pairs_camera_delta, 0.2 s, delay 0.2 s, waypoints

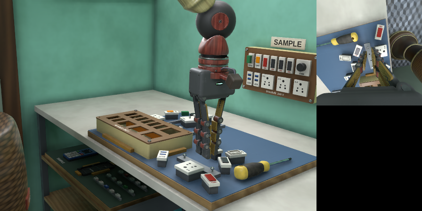R 114 93 824, -2 97 25, -90 10 -43, 15. Camera 380, 2 -97 -25

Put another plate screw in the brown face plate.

position x=+6 y=+1 z=-3 rotation rx=+0.0 ry=-9.5 rz=-3.1
